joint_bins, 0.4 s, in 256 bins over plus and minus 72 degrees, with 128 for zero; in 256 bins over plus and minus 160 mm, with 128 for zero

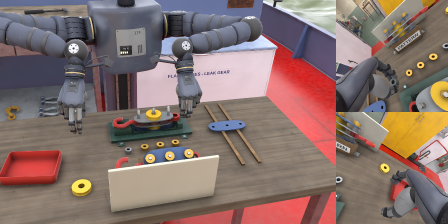R joints 128 61 -125 129 -114 77 -90, 479 -270 128, 0 0 -100, 94 -35 0, 72, tips 15 3 124, 24 90 125, 7 90 125, -10 40 66, -22 39 60. L joints 101 37 -97 121 61 -78 82, 499 80 109, -1 0 -100, -99 11 1, 13, tips 14 -30 124, 24 -57 125, 6 -60 125, -10 -43 56, -22 -42 51. Torso joints 638. Base. Camera 1387 -341 734, -78 32 -54, 35 93 4

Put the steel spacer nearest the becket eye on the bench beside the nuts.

128 128 128 128 128 128 128 191 128 128 128 128 128 128 128 128 128 128 128 128 128 128 128 118 129 122 113 118 142 119 0 128 128 128 128 128 128 128 128 128 128 128 128 128 128 128 128 128 128 128
